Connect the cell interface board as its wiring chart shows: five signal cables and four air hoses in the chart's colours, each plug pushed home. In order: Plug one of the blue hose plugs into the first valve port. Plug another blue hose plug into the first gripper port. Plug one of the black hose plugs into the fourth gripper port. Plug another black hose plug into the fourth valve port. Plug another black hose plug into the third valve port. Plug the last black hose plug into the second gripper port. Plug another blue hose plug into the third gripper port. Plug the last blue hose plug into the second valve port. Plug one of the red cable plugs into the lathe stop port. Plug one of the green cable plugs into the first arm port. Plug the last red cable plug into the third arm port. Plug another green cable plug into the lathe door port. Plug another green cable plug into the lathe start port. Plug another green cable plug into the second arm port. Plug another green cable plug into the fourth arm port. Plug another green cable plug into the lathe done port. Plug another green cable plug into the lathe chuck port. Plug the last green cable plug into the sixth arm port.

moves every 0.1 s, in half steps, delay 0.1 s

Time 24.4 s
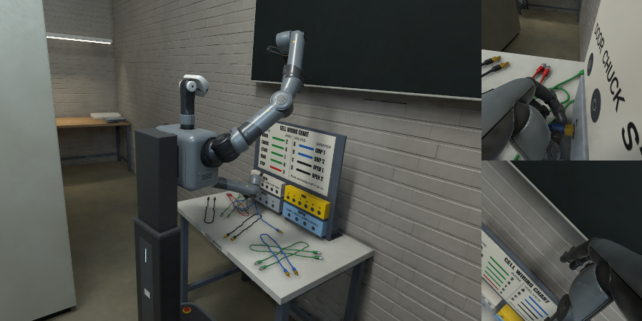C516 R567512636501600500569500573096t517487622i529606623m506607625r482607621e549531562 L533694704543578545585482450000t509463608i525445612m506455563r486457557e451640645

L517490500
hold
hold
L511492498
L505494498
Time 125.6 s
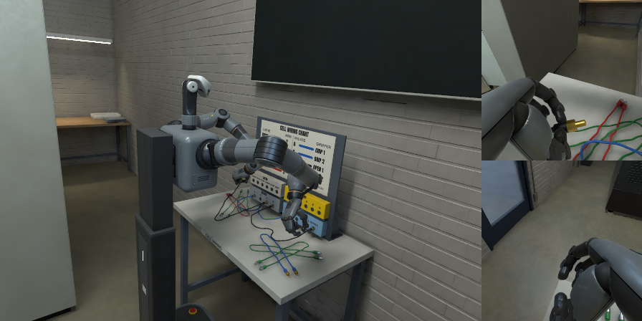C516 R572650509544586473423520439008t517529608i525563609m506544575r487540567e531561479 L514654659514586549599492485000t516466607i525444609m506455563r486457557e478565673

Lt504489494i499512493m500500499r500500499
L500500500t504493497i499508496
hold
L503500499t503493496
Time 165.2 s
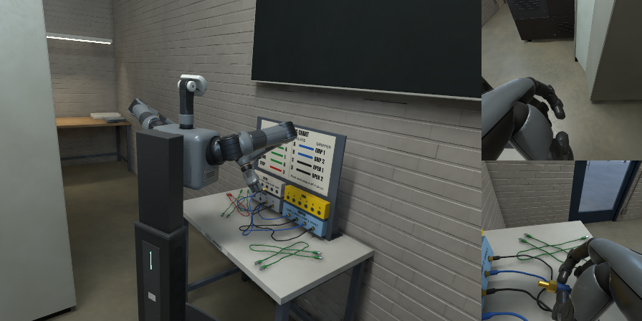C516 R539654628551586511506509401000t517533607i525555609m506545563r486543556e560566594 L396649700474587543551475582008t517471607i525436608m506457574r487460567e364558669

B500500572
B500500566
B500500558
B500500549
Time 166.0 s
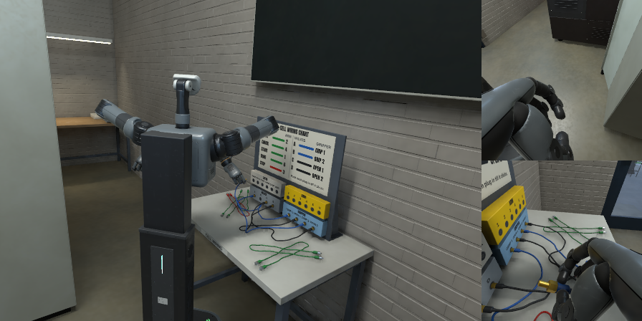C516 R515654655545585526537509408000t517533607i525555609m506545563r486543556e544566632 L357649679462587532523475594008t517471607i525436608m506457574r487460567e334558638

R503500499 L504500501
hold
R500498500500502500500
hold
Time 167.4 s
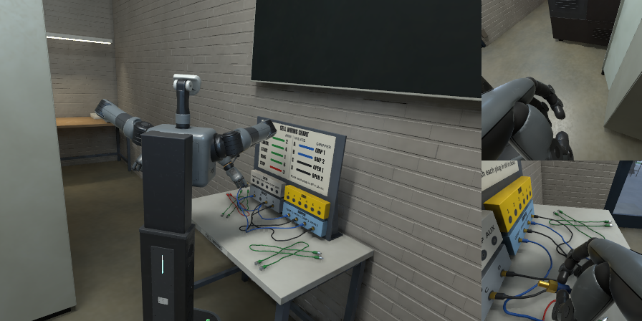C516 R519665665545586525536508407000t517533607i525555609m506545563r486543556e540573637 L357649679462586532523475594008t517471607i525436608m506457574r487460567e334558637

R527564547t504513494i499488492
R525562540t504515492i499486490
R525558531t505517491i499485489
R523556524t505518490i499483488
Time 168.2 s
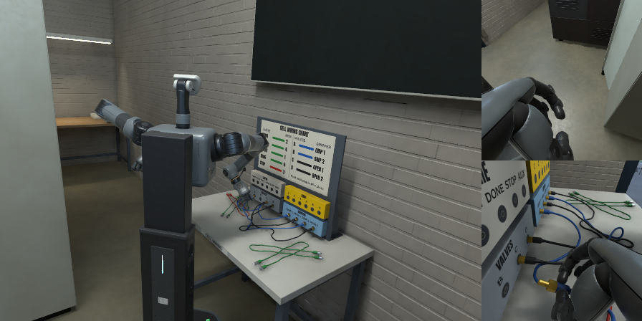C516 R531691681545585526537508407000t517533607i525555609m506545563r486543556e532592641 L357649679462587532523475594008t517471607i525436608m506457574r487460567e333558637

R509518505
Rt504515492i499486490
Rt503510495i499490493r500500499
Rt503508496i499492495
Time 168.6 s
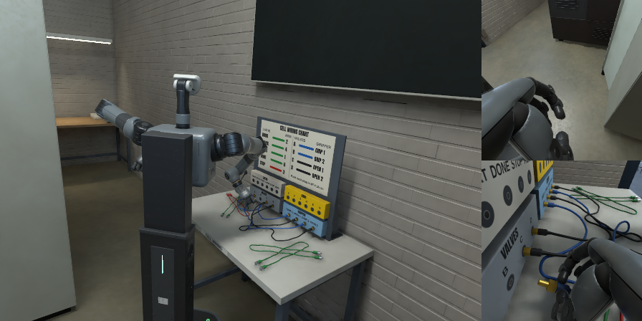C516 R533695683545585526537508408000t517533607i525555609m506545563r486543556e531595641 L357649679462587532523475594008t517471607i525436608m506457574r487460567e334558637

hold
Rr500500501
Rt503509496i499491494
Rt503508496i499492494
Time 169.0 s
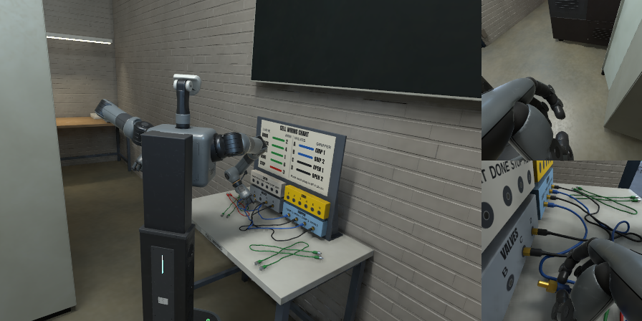C516 R533695683545585526537509408000t517533607i525555609m506545563r486543555e531595641 L357649679462587532523475594008t517471607i525436608m506457574r487460567e334558637

hold
hold
hold
hold
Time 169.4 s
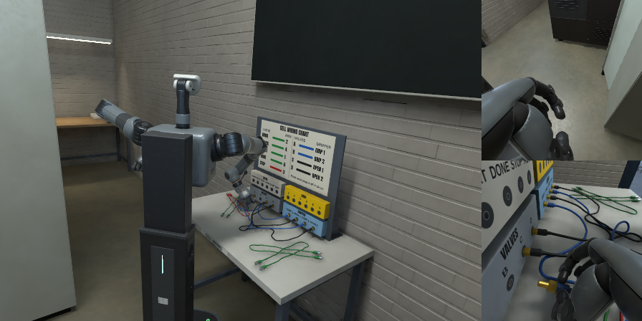C516 R533695683545585526537509408000t517533607i525556609m506545563r486543556e531595641 L357649679462586532523475594008t517471607i525436608m506457574r487460567e334558637

hold
hold
hold
hold
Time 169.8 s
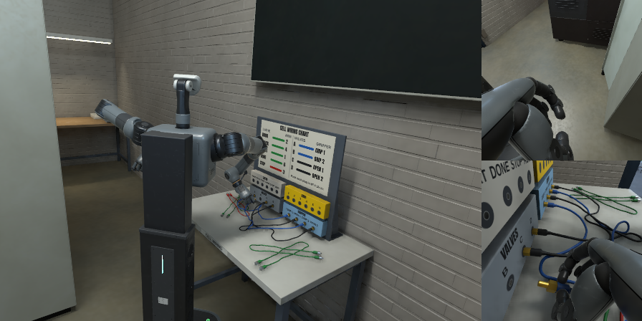C516 R533695683545585526537509408000t517533607i525556609m506545563r486543556e531595641 L357649679462587532523475594008t517471607i525436608m506457574r487460567e334558637

hold
hold
hold
hold
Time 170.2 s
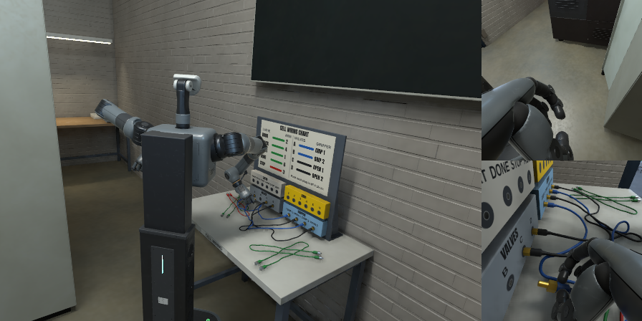C516 R533695683545585526537509408000t517533607i525556609m506545563r486543556e531595641 L357649679462587532523475594008t517471607i525436608m506457574r487460567e334558637

R513504509
R524508520503502499500
R530510522t503507497
R530510522503502499500
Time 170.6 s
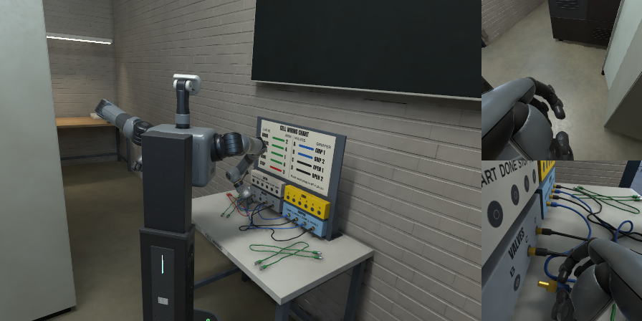C516 R535696685545585526537509408000t517533607i525556609m506545563r486543556e531596641 L357649679462587532523475594008t517471607i525436608m506457574r487460567e334558637

R526504521503500499500
R518498515503500499500
R510494508507504498500
R505492504510510497500
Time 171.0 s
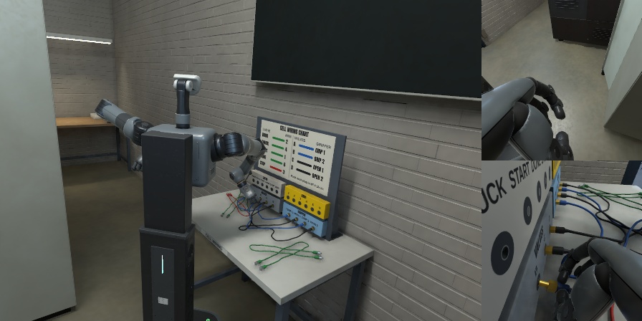C516 R541697689546584527536510407001t518533607i525556609m506545563r486543556e530598641 L357649679462586532523475594008t517471607i525436608m506457574r487460567e334558637

R505488504512510496500t503510496i499489493
R505486504512510496500t504512495i499488492
R505484504512512496500t505514494i499486491
R505482504512512496500t504517491i499484490
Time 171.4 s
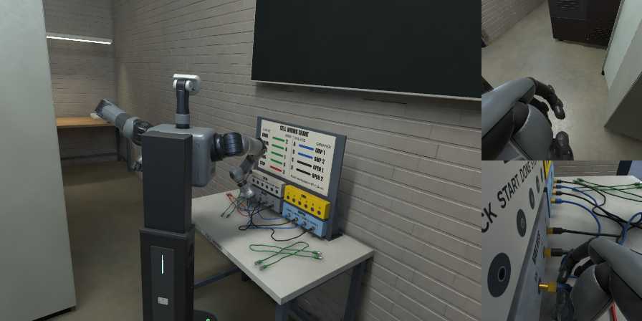C516 R541696689550581530530517406001t516533607i525556609m506545563r486543556e531597641 L357649679462587532523475594008t517471607i525436608m506457574r487460567e333558637

R503486503510506497500t504519489i498482488
Rt505520488i498481487
Rt506521488i498480486
hold
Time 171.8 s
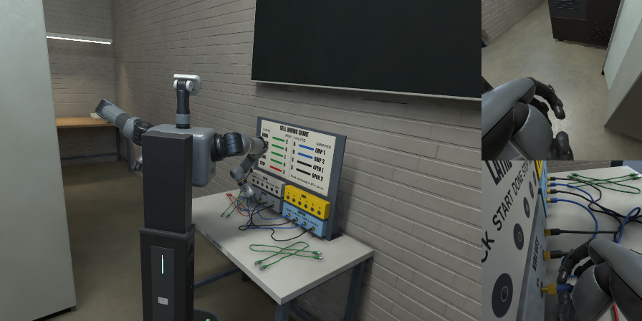C516 R542694689552579533526522406000t514534608i525555610m506545563r486543556e532595640 L357649679462586532523475594008t517471607i525436608m506457574r487460567e334558637

hold
hold
hold
hold
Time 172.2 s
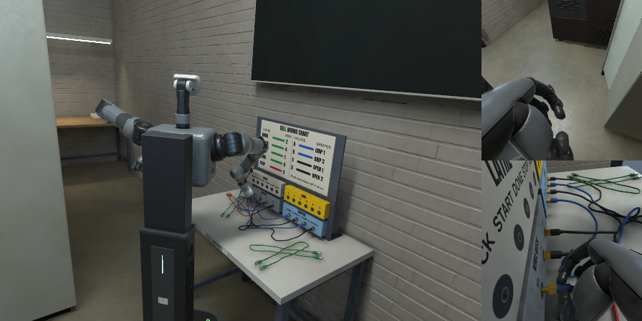C516 R542694689552579533526522406000t513535609i525555610m506545563r486543556e532595640 L357649679462586532523475594008t517471607i525436608m506457574r487460567e334558637

Rt507521487i498479485
hold
R503494503
R510494508
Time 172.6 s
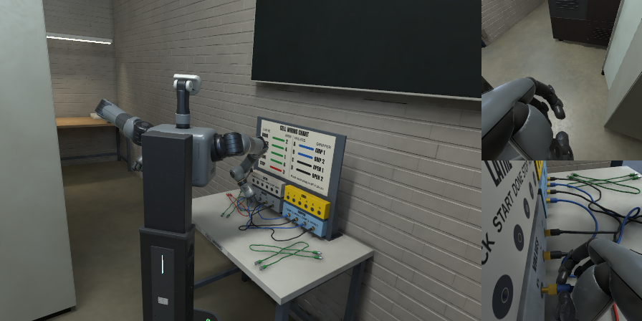C516 R542694689552579533526522406000t513534609i525555610m506545563r486543556e532595640 L357649679462586532523475594008t517471607i525436608m506457574r487460567e334558637

R515494512
R514494514
R514494518
R516496521
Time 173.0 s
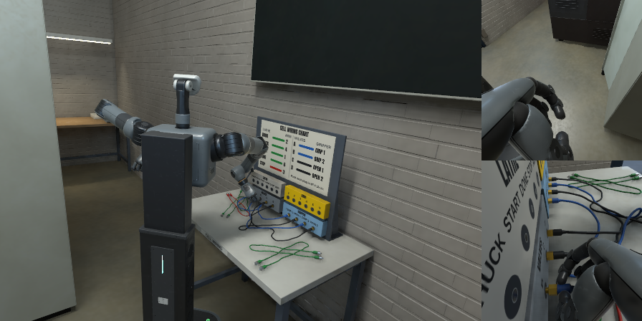C516 R543694690552579532526521406000t513535609i525555610m506545563r486543556e532596640 L357649679462586532523475594008t517471607i525436608m506457574r487460567e334558637

R512496520
hold
hold
R505496508
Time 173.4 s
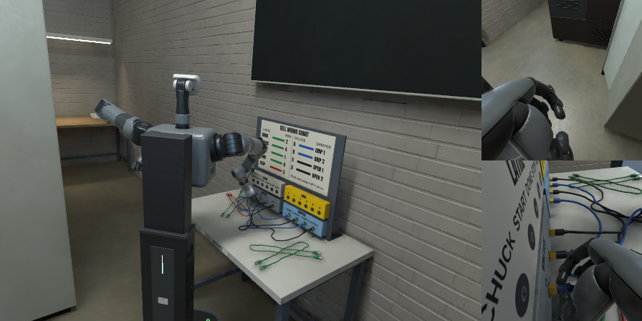C516 R544694691552579532526521406000t513535608i525556611m506545563r486543557e531596640 L357649679462586532523475594008t517471607i525436608m506457574r487460567e334558637

R501498503
R498498499501500498500
R495498496
hold
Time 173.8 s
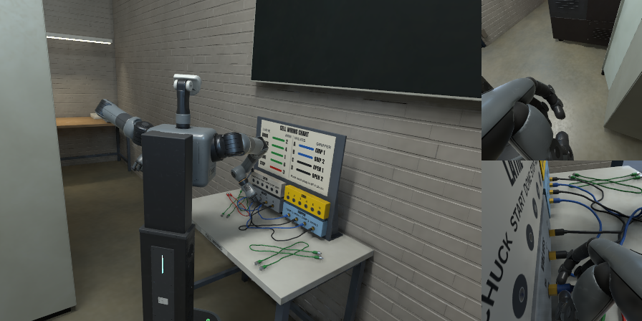C516 R544694690553578532526521406000t513535609i525555611m506545563r486543557e532596640 L357649679461586532523475594008t517471607i525436608m506457574r487460567e334558637

R494498498t508522487i498478484
hold
hold
hold
Rt507517490i499485488m500499503r500499502
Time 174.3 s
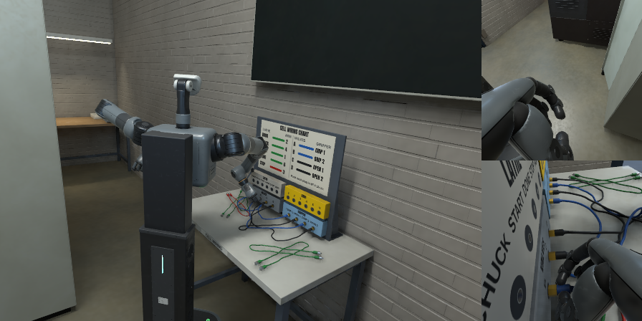C516 R544694690553578532526521406000t513534609i525554612m506545563r486543556e532596640 L357649679461586532523475594008t517471607i525436608m506457574r487460567e334558637

Rt505505496i500499495m500498507r500499505
Rt504496499i501508498m500500506r500497508
R494498498t504494500i501509498m500499508r500498508
Rt504493500i501508499m500500506r500499507
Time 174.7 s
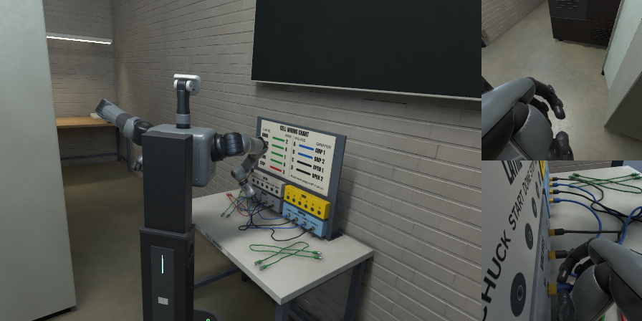C516 R543694691553578532526521406002t516533608i525559609m506544569r487540563e532596640 L357649679461587532523475594008t517471607i525436608m506457574r487460567e334558637

Rt501497499i500503499r500500506
Ri500501500
Ri500499500
Rr500501501
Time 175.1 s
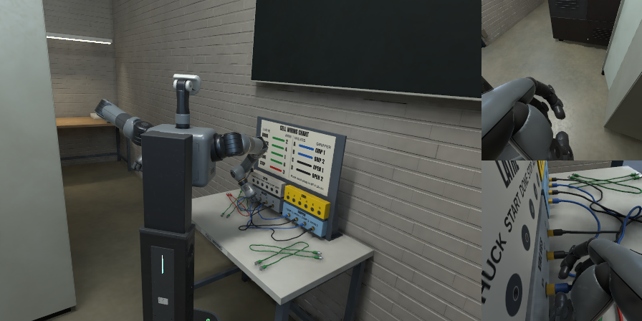C516 R543693690553578533526522406009t518529607i526564609m506543575r487540569e532595640 L357649679462587532523475594008t517471607i525436608m506457574r487460567e333558637

Rr500501500
R501498498r500501499
R499494497
R495484496r500501499
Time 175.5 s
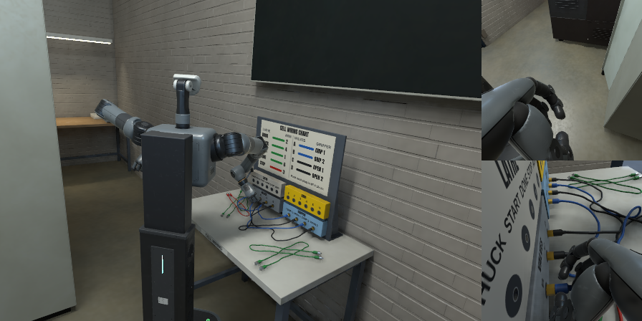C516 R543693690553578533526521406008t517529607i525564609m506543575r487540568e532595640 L357649679462587532523475594008t517471607i525436608m506457574r487460567e333558637

R490472492
R479458483r500500499
R465448474
R446446462500498500500r500499499
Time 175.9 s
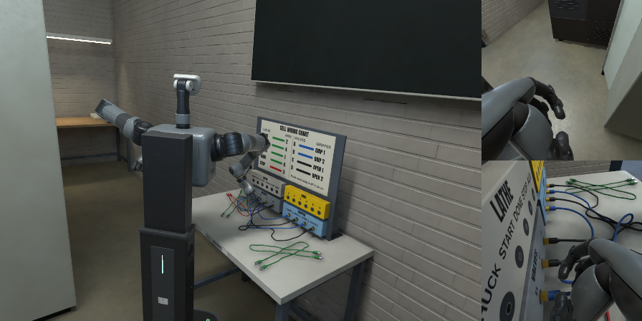C516 R539686687553578533526522406008t517529607i525564609m506543575r487541567e535590640 L357649679462586532523475594008t517471607i525436608m506457574r487460567e334558637

R429450456497494501500
R420458467495480502500
R420466484494466504500e480464514 Le500500500
R426474502493456506500
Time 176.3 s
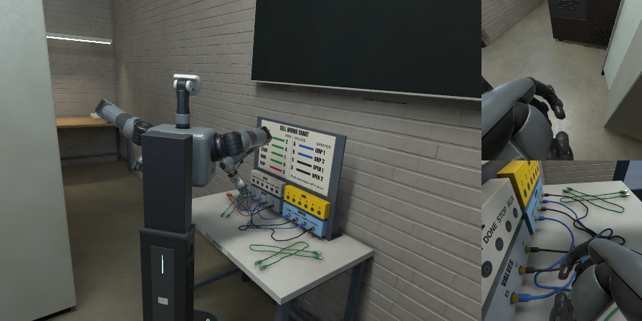C516 R524676680548580537536521409008t517529607i525564609m506543575r487540567e536581640 L357649679461586532523475594008t517471607i525436608m506457574r487460567e334558637

R435480513493452506500
R443484521493450506500
R448488525493450508500
R454492530491450507500
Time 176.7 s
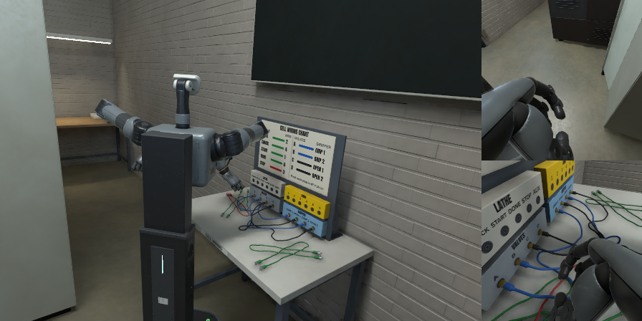C516 R509672684528583547566519427008t517529607i525564609m506543575r487540567e531575643 L357649679462587532523475594008t517471607i525436608m506457574r487460567e334558637

R459496535492448505500
R465502540492448505500
R472504545492448503500
R478508552492450503500
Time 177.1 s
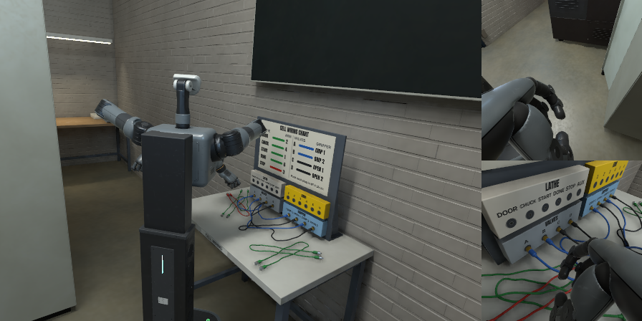C516 R500672692506588548588518456008t517529607i525564609m506543575r487540567e528573644 L357649679462587532523475594008t517471607i525436608m506457574r487460567e334558637

R483512556492450503500
R490516560490448503500
R495520564491448501500
R496522565491448501500
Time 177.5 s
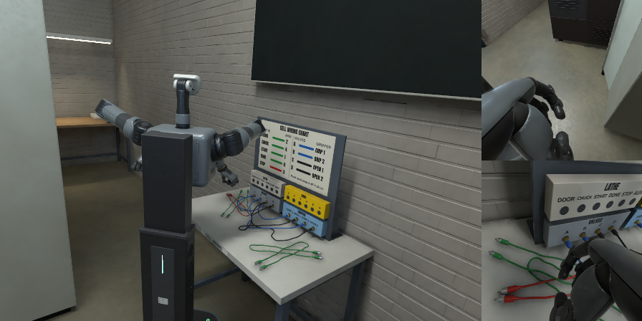C516 R496675704488591540598517491008t517529607i525564609m506543575r487540567e527573644 L357649679462586532523475594008t517471607i525436608m506457574r487460567e334558637

R498526566491450501500
R500536562493454502500
R499546553496460500500
R499554532497476501500
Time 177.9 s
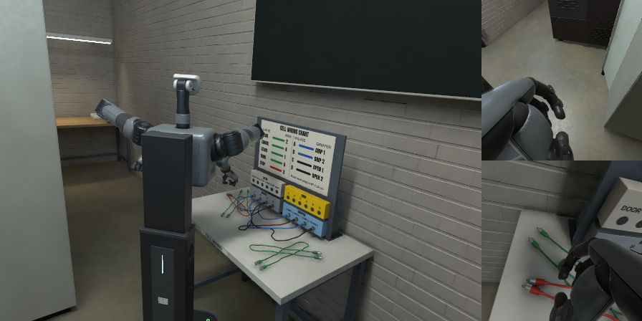C516 R495682718476593526595518526008t517529607i525564609m506543575r487540567e526578645 L357649679462586532523475594008t517471607i525436608m506457574r487460567e333558637

R500552511
R500532500
hold
hold
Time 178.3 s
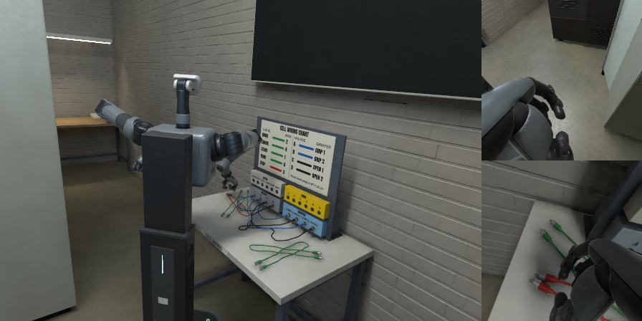C516 R494691720473594523593518532008t517529607i525564609m506543575r487540567e524586645 L357649679462587532523475594008t517471607i525436608m506457574r487460567e333558637

R500506504504500491500t500497500i500504500
R499510508505500481500
R496514511509502471500
R496518516511504466500
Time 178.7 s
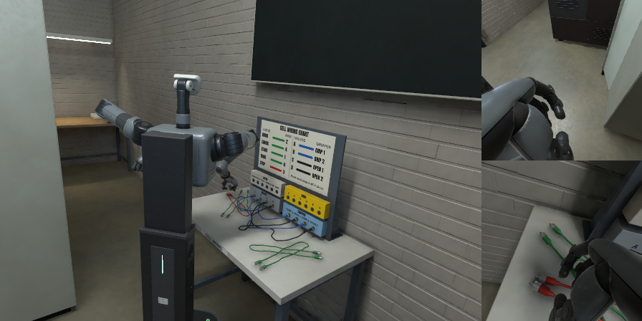C516 R495692722482595526594508533012t517526607i526567609m506543575r487540567e520587647 L357649679461586532523475594008t517471607i525436608m506457574r487460567e334558637

R496520516512504464500
R497522514513502466500
R498530512511502472500
R497536507508502479500
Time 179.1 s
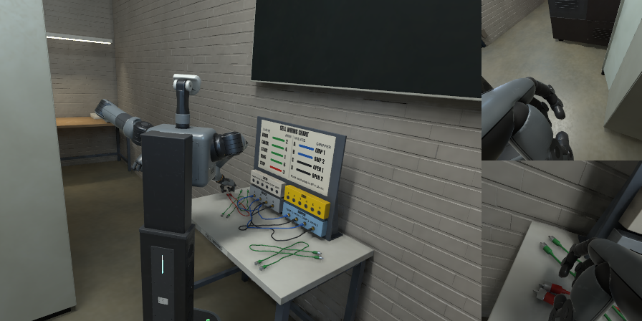C516 R495696726507594535593482531013t517526607i526567609m506543575r487540567e505595649 L357649679462587532523475594008t517471607i525436608m506457574r487460567e334558637

R499530504
R500522500
R501512498
hold
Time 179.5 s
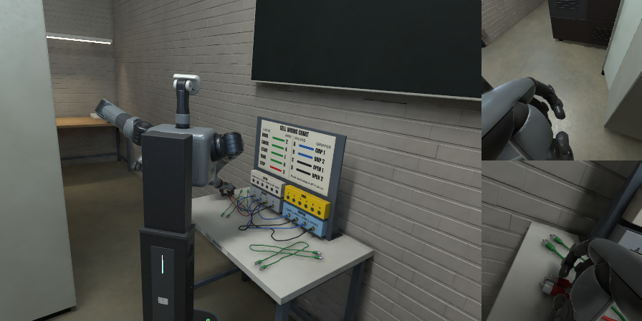C516 R495702727513592537592475529013t517526607i526567609m506543575r487540567e497604646 L357649679462587532523475594008t517471607i525436608m506457574r487460567e334558637

hold
R496500499496500509500t500502500i500498500
R494500500494500517500t500505500i500496500
R494500500494500521500i500496500
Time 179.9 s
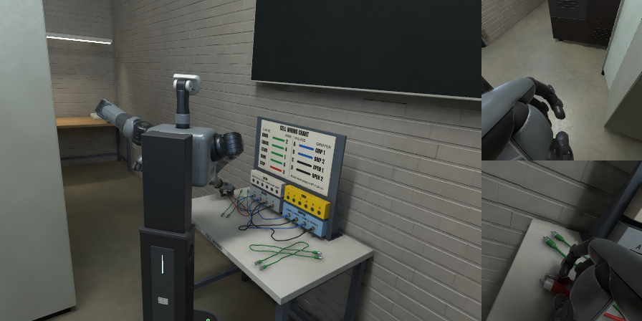C516 R494703726509593535593480530011t517527607i526566609m506543575r487540567e498604646 L357649679462587532523475594008t517471607i525436608m506457574r487460567e334558637

R493502497493500523500i500495500
R494502498493500523500i500495500
R494502498493500523500i500495500
R494504498491500522500t500501500i500495500
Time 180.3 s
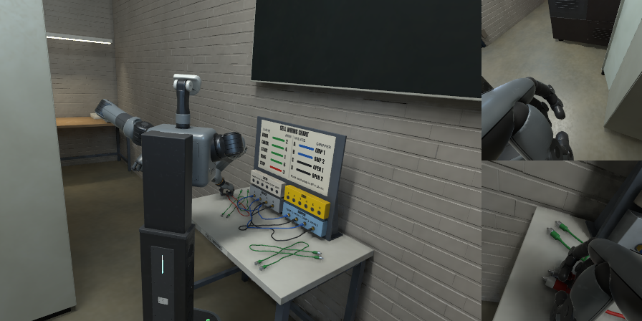C516 R492703726493595531595497530004t518531607i525560609m506543575r487540567e504601647 L357649679462587532523475594008t517471607i525436608m506457574r487460567e334558637

R494504498491500522500t500502500i500495500
R493506497493498523500t500503500i500496500
R494510498494498521500t500504500i500496500
R498510499495500513500t500504500i500497501
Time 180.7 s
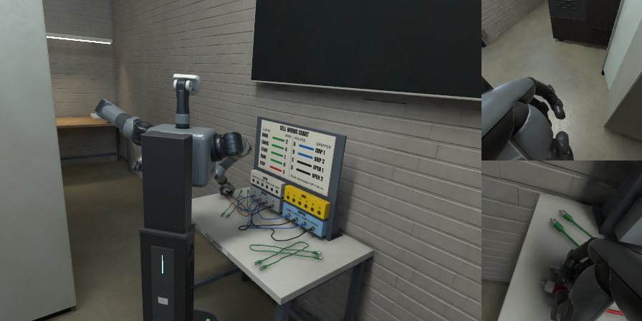C516 R490703725478594526594514530000t517533607i525553607m506543575r487540567e511600646 L357649679462586532523475594008t517471607i525436608m506457574r487460567e334558637

Rt500503499i500499500
Rt501504498m500500499r500500499
Rm500500498r500500498
R500508500
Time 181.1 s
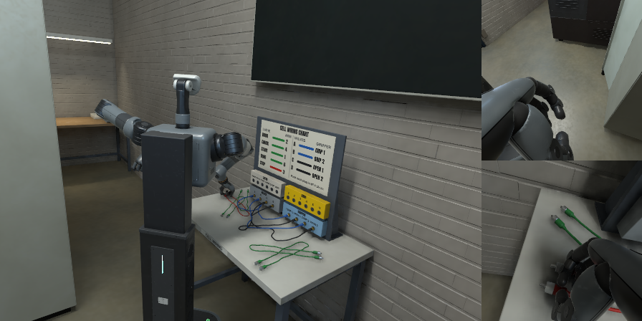C516 R490703725474593525594518530000t517533608i524552607m506543574r487540566e513600646 L357649679462586532523475594008t517471607i525436608m506457574r487460567e334558637

Rm500500498r500500498
hold
hold
hold
hold
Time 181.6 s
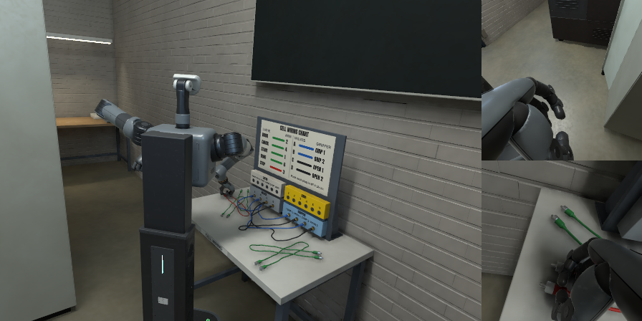C516 R490703725474593525594518530000t517533608i524552607m506543572r487540564e513600646 L357649679462586532523475594008t517471607i525436608m506457574r487460567e334558637

hold
R500486500
R500462500
R502438501t500503499i500498500
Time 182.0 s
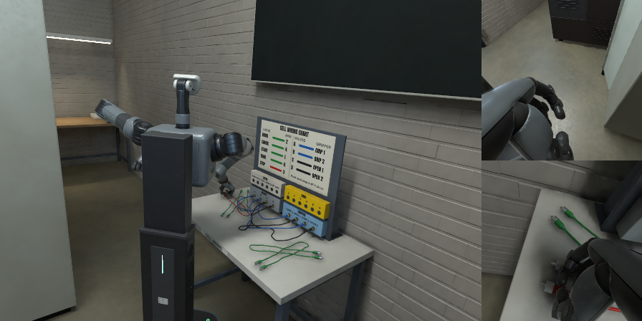C516 R490701725474593524594518530000t518536607i524552607m506543572r487540564e514599646 L357649679462587532523475594008t517471607i525436608m506457574r487460567e334558637

R501422496t500503499i500497499m500500499r500501499
R503414486500506500500t499503501i500499501m500500503r500500503
R507414475498512499500t500503502
R512420457497520497500t500503501i500500501
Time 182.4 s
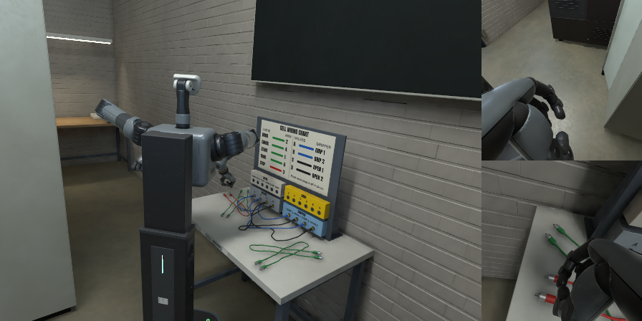C516 R490684723475593526595518527000t517538607i524551608m506543573r487540565e521587647 L357649679462587532523475594008t517471607i525436608m506457574r487460567e334558637

R509452465499518497500t500501500
R505484487t501502499i500497499m500500498r500500498
R501500498m500500497r500500497
Rm500500497r500500497
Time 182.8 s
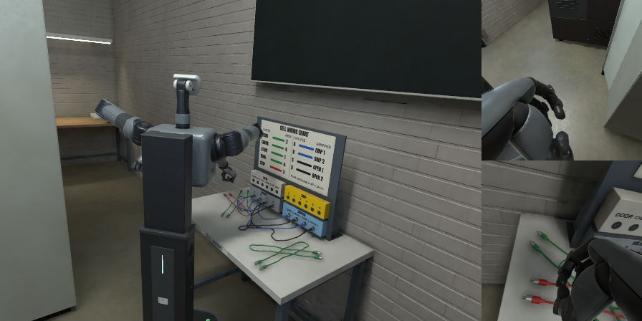C516 R492676718479594528597517518000t517539608i524551609m506543573r487540565e525578645 L357649679462586532523475594008t517471607i525436608m506457574r487460567e334558637

Rt500502499m500500497r500500497
R478506485502490494500t500500499i500500499m500500499r500500499
R447516465504476489500t500493501i501508500m500500502r500500502
R466526483504470484500t500488500i501515500m500500504r500500504
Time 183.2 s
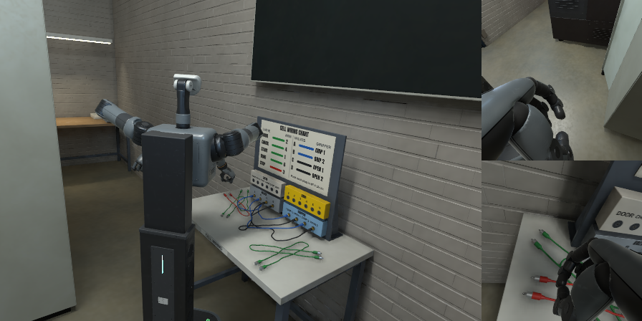C516 R489677716479594527596514524000t517539608i524551609m506543571r487540563e524578646 L357649679461586532523475594008t517471607i525436608m506457574r487460567e334558637

R517532522506470485500t500488500i501515500
R538550534504478491500t500492500i501509500
R528568522501490496500t500497500
R512554507501496498500t500499500
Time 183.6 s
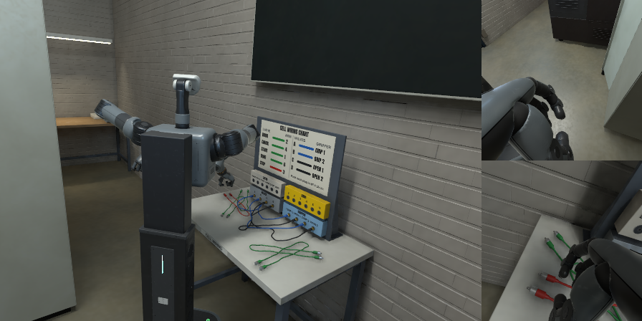C516 R490686719483595526591505541012t517526608i526567609m506543574r487540566e521581647 L357649679462587532523475594008t517471607i525436608m506457574r487460567e333558637

R502522501
hold
hold
R499516513508500486500
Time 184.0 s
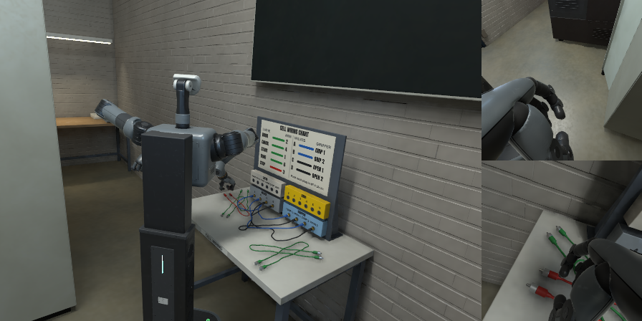C516 R491691719483595526591504542013t517526608i526567609m506543574r487540566e519586647 L357649679462587532523475594008t517471607i525436608m506457574r487460567e334558637

R496534526515498473500
R490544526513498473500
R490542520510498478500
R495538509508500486500
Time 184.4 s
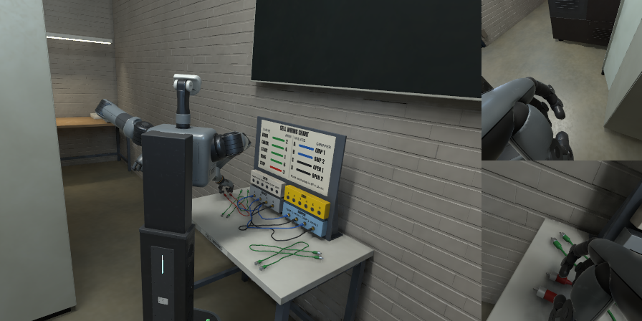C516 R490698724499594533589486543013t517526608i526567609m506543574r487540566e509593648 L357649679462587532523475594008t517471607i525436608m506457574r487460567e334558637

R499532502504500495500
R501520498
R503508499
hold
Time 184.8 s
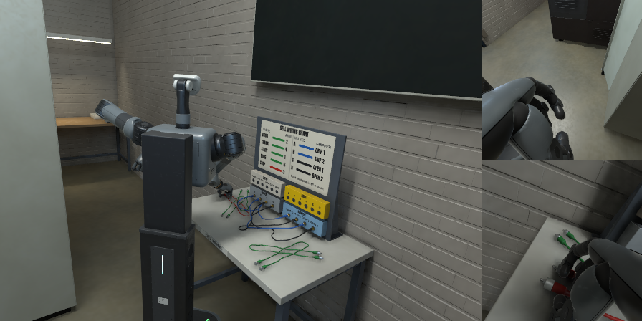C516 R490703725502594535588482543013t517526608i526567609m506543574r487540566e503601647 L357649679462586532523475594008t517471607i525436608m506457574r487460567e333558637

hold
R496500499499500504500t500503500i500498500
R496502499496500509500t500505500i500495500
R498502499494500510500
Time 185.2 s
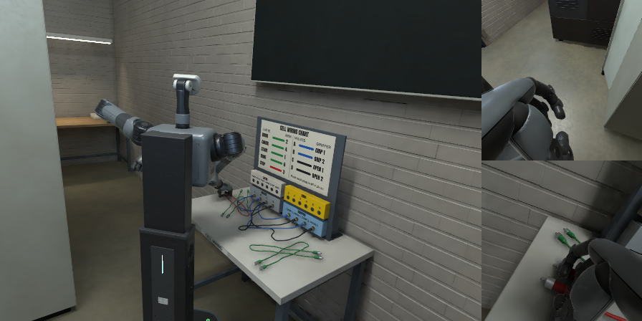C516 R490704725500594535589484543011t517527608i526566609m506543574r487540566e503601647 L357649679462587532523475594008t517471607i525436608m506457574r487460567e334558637

R498502499494500510500i500495500
R496500499496500511500i500495500
R496502499496500511500t500501500i500495500
R496502499494500510500t500502500i500495500
